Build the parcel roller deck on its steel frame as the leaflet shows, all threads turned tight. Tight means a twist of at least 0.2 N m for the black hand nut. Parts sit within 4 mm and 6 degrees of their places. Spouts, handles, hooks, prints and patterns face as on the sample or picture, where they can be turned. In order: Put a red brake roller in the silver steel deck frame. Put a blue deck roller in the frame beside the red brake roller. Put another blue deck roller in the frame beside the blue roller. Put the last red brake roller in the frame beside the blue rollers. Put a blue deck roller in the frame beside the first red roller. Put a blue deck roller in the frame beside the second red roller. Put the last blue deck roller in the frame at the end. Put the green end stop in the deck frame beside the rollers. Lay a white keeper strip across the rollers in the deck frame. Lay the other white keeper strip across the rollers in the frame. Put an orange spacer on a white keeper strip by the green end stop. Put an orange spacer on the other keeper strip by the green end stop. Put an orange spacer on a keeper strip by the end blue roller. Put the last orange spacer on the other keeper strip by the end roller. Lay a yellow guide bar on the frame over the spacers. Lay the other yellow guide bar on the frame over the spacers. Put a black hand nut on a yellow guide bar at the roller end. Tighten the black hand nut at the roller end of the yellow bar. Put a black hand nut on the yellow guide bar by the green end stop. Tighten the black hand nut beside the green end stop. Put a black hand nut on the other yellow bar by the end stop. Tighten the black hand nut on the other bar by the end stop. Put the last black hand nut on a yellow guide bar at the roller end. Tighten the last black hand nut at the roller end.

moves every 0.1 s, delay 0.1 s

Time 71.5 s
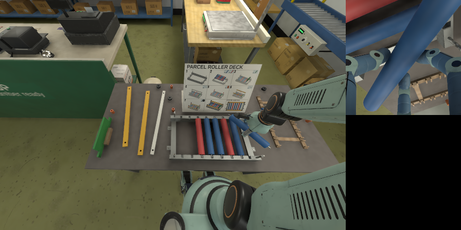C560 R587629305517598512579479558037t500472647i521514646m479514646e552503245 E501560

R448495499500516501500
R448495499500516502500
R448495499500516502500
R448495499499516501500
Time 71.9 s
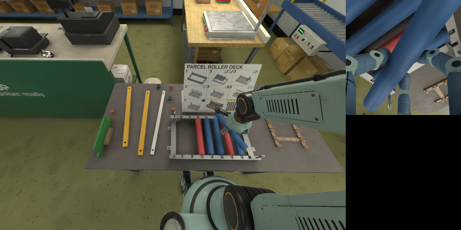C560 R564627304519598509590479537037t500472647i521514646m479514646e551503240 E501560

R448496500499516501500
R447498500500517501500
R447502500500516501500
R449508500500515501500
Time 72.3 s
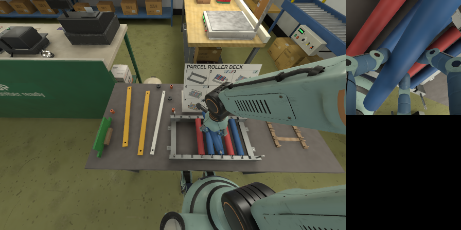C560 R539627304521598504597479512037t500472647i521514646m479514646e551503245 E501560

R456518500500514501500
R464526500499512501500
R478526500499507501500
R490522500500503501500
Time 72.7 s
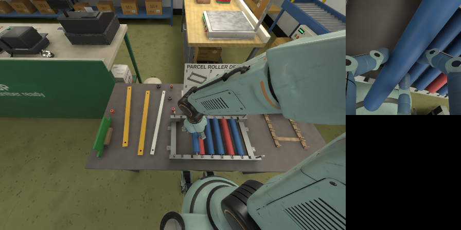C560 R526636304521598501598479498037t500472647i521514646m479514646e544507259 E501560

R497512500
R500503500
hold
hold
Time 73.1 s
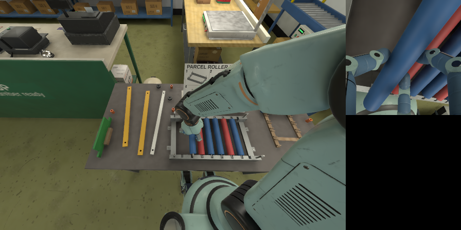C560 R525639304520598501598480497037t500472647i521514646m479514646e542508261 E501560

R500507501
R499515501499499501500
R499518501
R500516501
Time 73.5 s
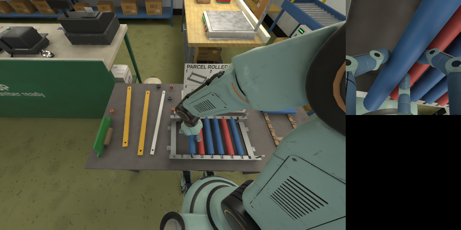C560 R525644304519598500598481499037t500472647i521514646m479514646e540510266 E501560

R500513500
R500509500t500505499i498497499m502497499
Rt500503499i500498499m500498499
R500501500t500499499i504500500m496501500
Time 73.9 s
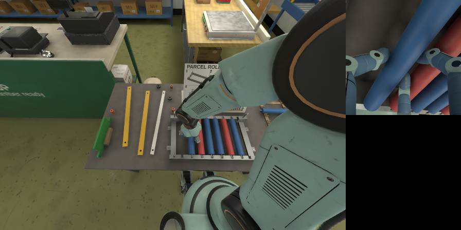C560 R525649304519598500598481499037t500472647i521514646m479514646e538512270 E501560

Rt500496500i507502501m493502501
Rt500496500i507502501m493502501
Rt500497500i506502501
Ri503501500
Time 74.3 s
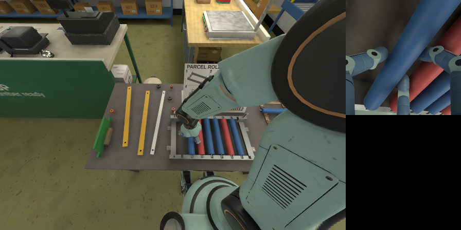C560 R525649304519598500598481499048t500467647i528516647m472516647e538512270 E501560

Ri501501500
hold
hold
hold
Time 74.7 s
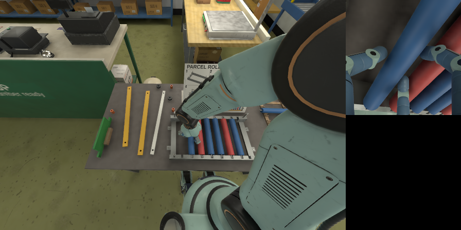C560 R525649304519598500598481499050t500467647i529517647m472516647e538512270 E501560

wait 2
R500491500
R501480501i501500500m499501500
R510473503500497500500
R522471506500493500500
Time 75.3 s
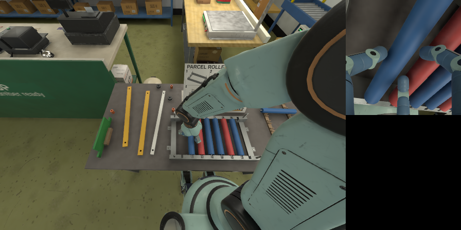C560 R527641305519598501598481500051t500467647i529517647m471517647e542508263 E501560

R535478510500489500500
R545487514500486499500
R548493515500485499500
R549496515500484499500
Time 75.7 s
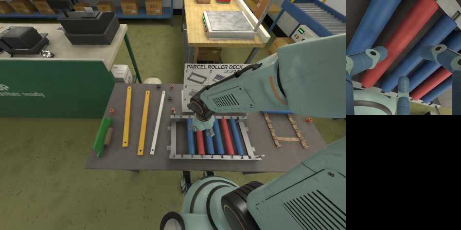C560 R545634310518598505596481519052t500467647i529517647m471517647e549505255 E501560

R550498515500484499500
R551499516500484499500
R551499516500484499500
R551499516500484499500
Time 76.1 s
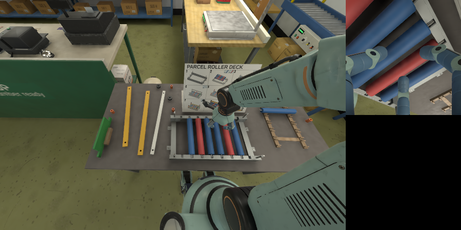C560 R564633316517598508590481539052t500467647i529517647m471517647e552506256 E501560

R551500516500484499500
R551500516501484499500
R550500516501485499500
R551499516500485499500
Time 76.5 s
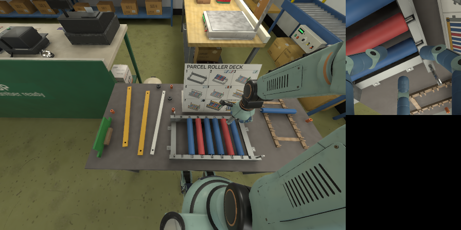C560 R589633324515598513576480562052t500467647i529517647m471517647e558508262 E501560

R551500516500484499500
R552500516500484500500
R551500515500484499500
R550500515501484499500
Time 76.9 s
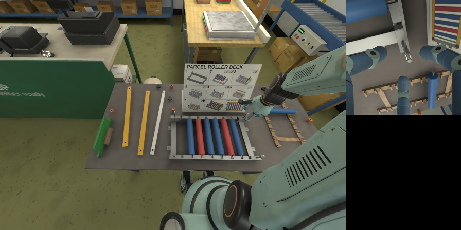C560 R609632330512598515562481576052t500467647i529517647m471517647e567512269 E501560

R550499516501484499500
R550499516500484499500
R550500515500484499500
R550500515501485499500
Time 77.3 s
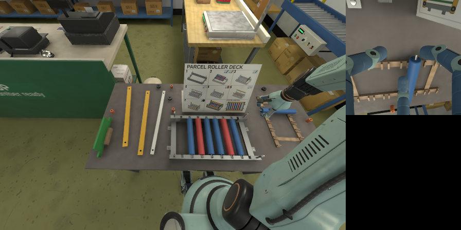C560 R634632337508598518538481590052t500467647i529517647m471517647e580519276 E501560

R551499516501484499500
R551499516501484500500
R548500515501485500500
R545500513501486499500
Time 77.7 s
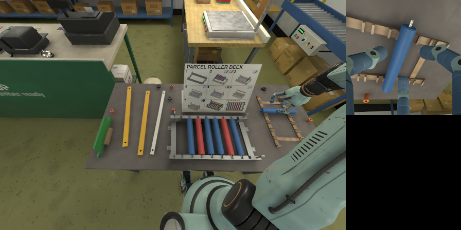C560 R656631344503598520516480597052t500467647i529517647m471517647e595531282 E501560

R534499511501490499500
R523499507500493499500
R511500504
hold
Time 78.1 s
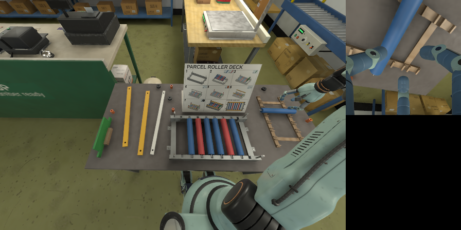C560 R667631347501598520504480598052t500467647i529517647m471517647e603539284 E501560

R500500500
hold
R500501500
R499508499
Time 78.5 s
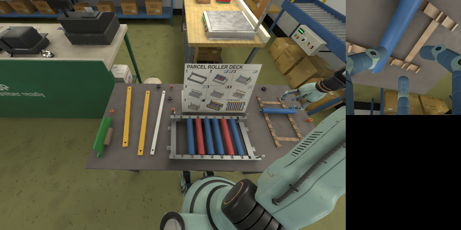C560 R667631347502598520504480598052t500467647i529517647m471517647e603539284 E501560

R499517498
R499528498
R498535498
R498533499
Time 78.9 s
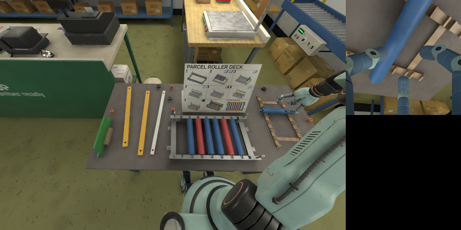C560 R666644346502598520505480598052t500467647i529517647m471517647e605542286 E501560

R499527501
R499520502
R500514502
R500507501
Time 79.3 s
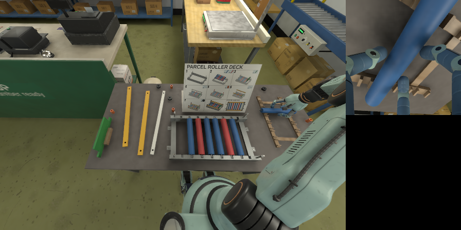C560 R666652347502598520504480598052t500467647i529517647m471517647e607547288 E501560

hold
hold
Rt500505500i495498500m504497500
hold
Rt500505500i495497500m504497500
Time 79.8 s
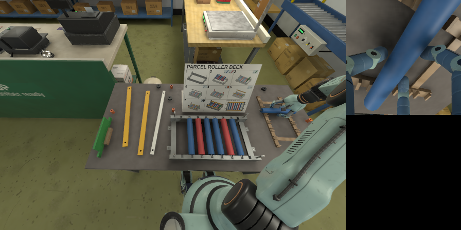C560 R666652347502598520504480598044t500470647i526515647m473515647e607547288 E501560

Ri495497500m505497500
Rt500499500i495497500m505497500
Rm505497500
Rt500505499i496497498m504497498
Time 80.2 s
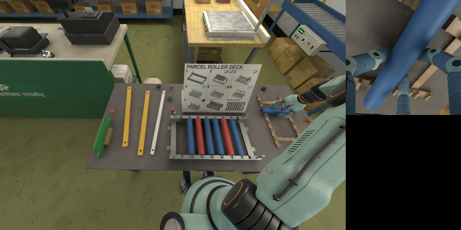C560 R666652347502598520504480598040t500469647i522514647m477514647e607547288 E501560

Ri497497498m503498498
Rt500507498i496497498m504498498
hold
hold
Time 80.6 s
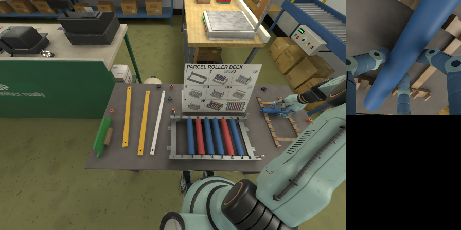C560 R666652347502598520504480598037t500471647i521513646m479514646e607547288 E501560

R500490500
R498479500
R489470497
R478467492
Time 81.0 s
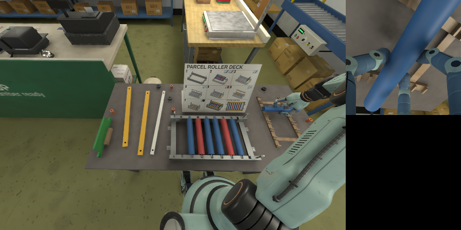C560 R664645347502598520504480598037t500472647i521514646m479514646e604542286 E501560

R464475488500502500500
R455487485500505500500
R460491486500511501500
R469488489500516501500
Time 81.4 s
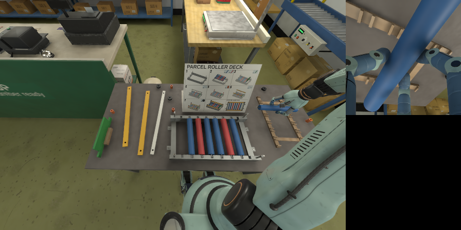C560 R647637341504598521513479597037t500472647i521514646m479514646e591527281 E501560

R479487491499518501500
R486486494499519501500
R490486495500519500500
R490487495500518500500
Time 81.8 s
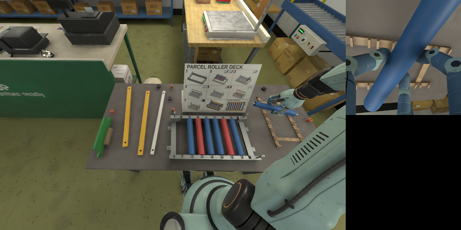C560 R640631338509598519540479589037t500472647i521514646m479514646e583521277 E501560

R486488494499518501500
R481488494499518501500
R473489492500519500500
R465490490500519500500
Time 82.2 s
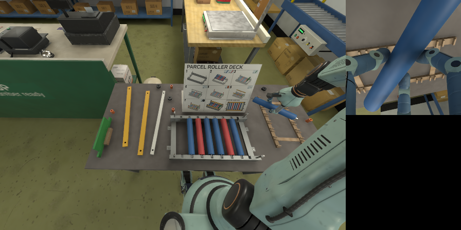C560 R632626335514598516563479575037t500472647i521514646m479514646e575515272 E501560

R457491487500518500500
R451493486500517501500
R448496486499515501500
R447497486499513501500
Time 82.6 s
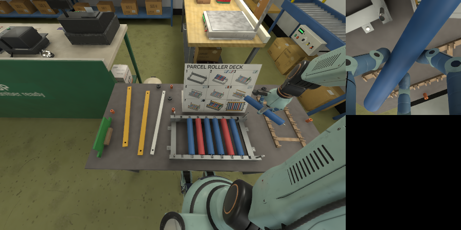C560 R608623328517598512581479554036t500472647i521514646m479514646e563509264 E501560

R447498486500511501500
R447499486500510501500
R447500487499510501500
R447500487499510501500
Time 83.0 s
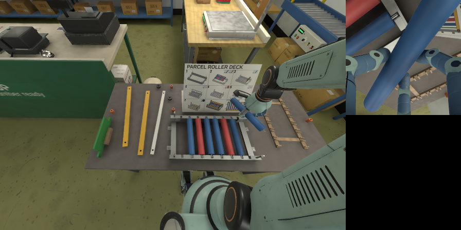C560 R587623323519598509588479542036t500472647i521514646m479514646e555505255 E501560

R447500487500510501500
R447500486500510501500
R447500486500510501500
R447500487499510501500
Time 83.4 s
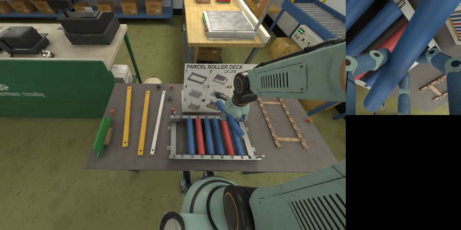C560 R564623317520598507593479529036t500472647i521514646m479514646e552504248 E501560

R446500487499509501500
R446501487500509501500
R447502486500510502500
R448504487499510502500
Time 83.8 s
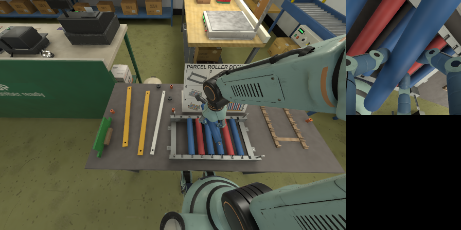C560 R538623310520598504597480513036t500472647i521514646m479514646e551504248 E501560

R447508487499510501500
R449513488500509501500
R455522489500508501500
R463529491499507501500
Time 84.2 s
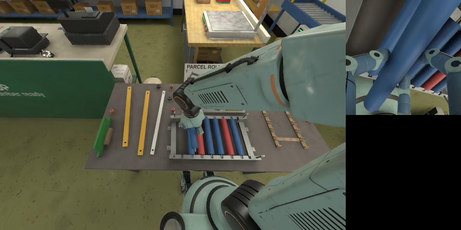C560 R517631305520598502598480501036t500472647i521514646m479514646e544506256 E501560

R477529495
R490524498500502501500
R497513499
hold
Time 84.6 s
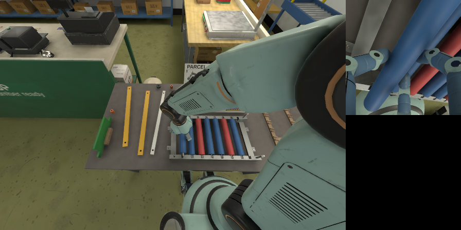C560 R513639304520598501598480498036t500472647i521514646m479514646e537510264 E501560

hold
R500507501
R500515502
R499518502
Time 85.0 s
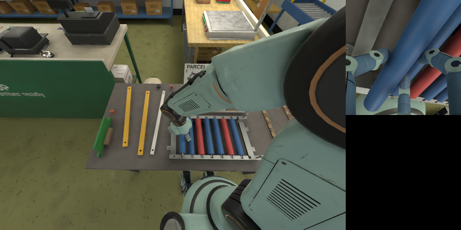C560 R513643304520598501598480498036t500472647i521514646m479514646e535511266 E501560

R499517501
R500513500
R500509500t500505499m502497499
Rt500503499i500498499m500498499
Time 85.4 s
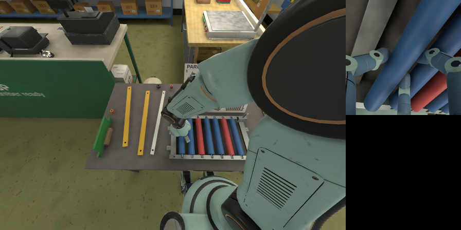C560 R513648305520598501598480498036t500472647i521514646m479514646e532513271 E501560

R500501500t500499500i504501500m496501500
Rt500496500i507503501m493502501
Rt500496500i507503501m493502501
Ri506502500m494502500
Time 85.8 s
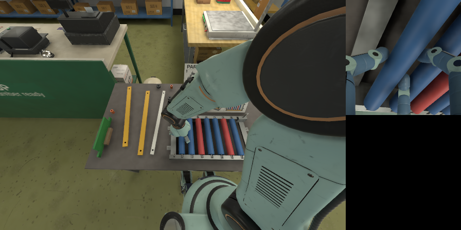C560 R512648305520598501598480498046t500468647i526516647m474515647e532514271 E501560

Ri503501500m497501500
Ri501500500m499500500
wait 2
R500491500
R499482500t500507500i494497500m505497500
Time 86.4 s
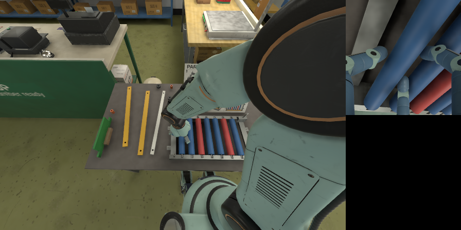C560 R513648305520598501598480498050t500467647i529517647m471516647e533513270 E501560

R491473499500500501500t500502499i498499499m502499499
R481469500t500505498i493496498m507497498
R467474500500500502500t500505500i495497500m504498500
R455483500500500502500t500503501i497498501
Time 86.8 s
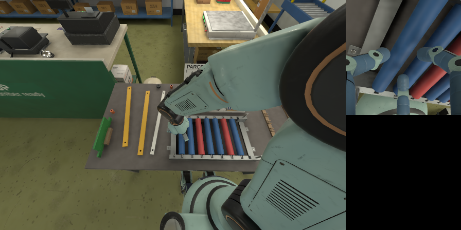C560 R507636305518598501598482498040t500472646i524514646m476514646e535510263 E501560

R450490501500500502500t500503501i498498501m502499501
R450493501499500503500t500504500i497498500m503498500
R451494500499499504500t500503499i496498499m503498499
R450495500500499503500t500506498i492496497m507496497
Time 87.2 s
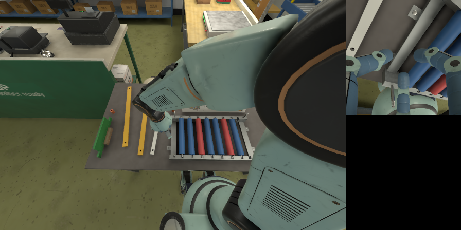C560 R485631305515599501599485498032t500477647i520512647m479512646e526513266 E501560

R449495500500500503500t500501500i498499500m501499500
R449495500500500503500t500504499i496497498m504498499
R450495500500500504500t500499501i501500501m499501501
R451496500500499504500t500499501i503501501m499501501
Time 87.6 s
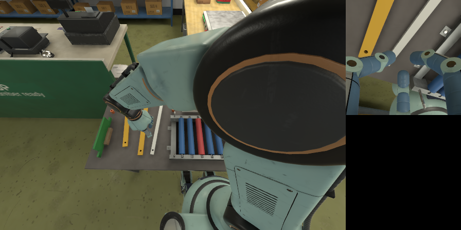C560 R462629305511599501599489499023t500480646i516509645m483510645e515518268 E501560

R451496500500499503500
R450495500500500503500
R449495500500500504500t500499500
R450495500500499504500
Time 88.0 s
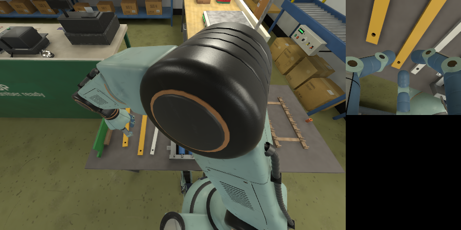C560 R437626305506600501600494500027t500479647i519510646m481511646e503526270 E501560

R450496500500499503500
R450496501500500503500
R451496501500500504500
R456496500
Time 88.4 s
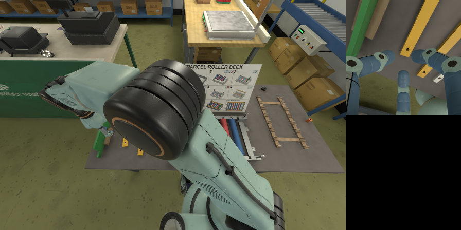C560 R418624305502600501600498500028t500478647i519510646m481511646e490537271 E501560

R466497499500499503500
R477498500
R489498501
hold
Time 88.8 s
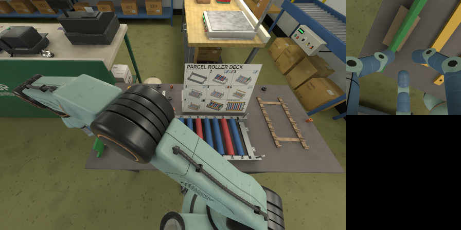C560 R404623305500600500600500501028t500478647i519510646m481511646e483545271 E501560

R500500500
hold
R500501500
R500506501
R500513501501501500500
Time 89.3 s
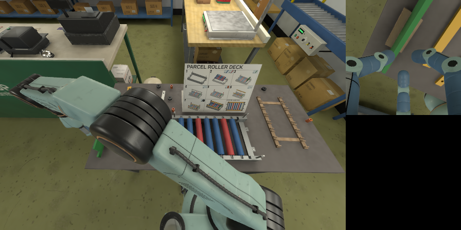C560 R404623305499600501600501501028t500478647i519510646m481511646e483546271 E501560

R499522502
R499528502500501500500
R499528502
R500523501
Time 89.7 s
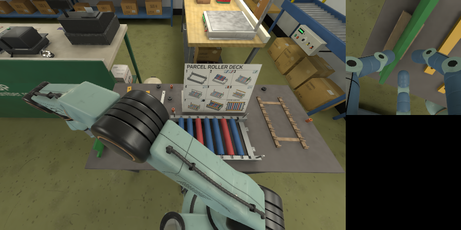C560 R404635306499600501600501500028t500478647i519510646m481511646e481550272 E501560

R500516500
R500512500
R500507500
hold
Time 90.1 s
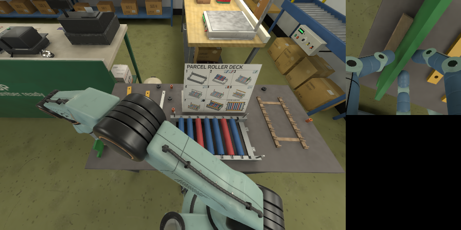C560 R404640306499600501600501500028t500478647i519510646m481511646e480552272 E501560

hold
Rt500505500i496498500m503498500
hold
Rt500505500i496498500m504498500
Rt500505500i496498500m504498500
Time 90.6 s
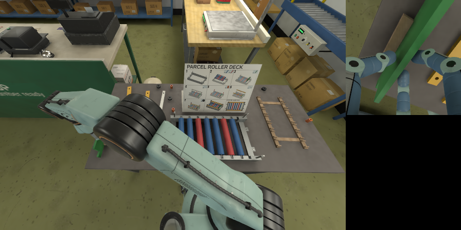C560 R404640306499600501600501500021t500482647i516509646m483510646e480552272 E501560

Rt500505500i496498500m504498500
Rt500505500i496498500m504498500
Rt500499500i500500499m504497500
Rm504497500
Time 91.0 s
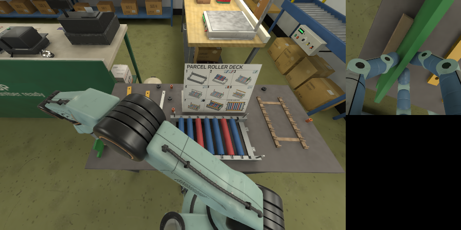C560 R404640306499600501600501500015t500485647i514508647m487509647e480551272 E501560

Rt500502499i499499499
Rt500507498i494496498m504497497
Rt500509497i492495497m506496496
hold
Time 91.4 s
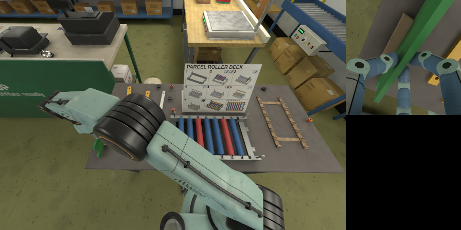C560 R404640306499600501600501500012t500486647i511508646m490508646e480551272 E501560

Rm505495496
hold
Ri496495498
R500498500m503495498
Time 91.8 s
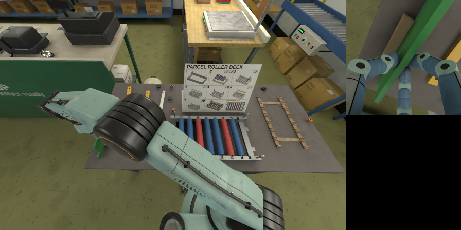C560 R404640306499600501600501500010t500486647i510508646m491508645e480551272 E501560

R500490500
R501479501
R505466501
R512456502i496496497m504496497
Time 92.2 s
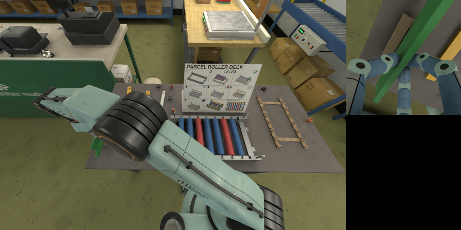C560 R405629306499600501600501500010t500486647i510508646m491507646e482548272 E501560

R526460505
R540470508
R548480509
R551488509
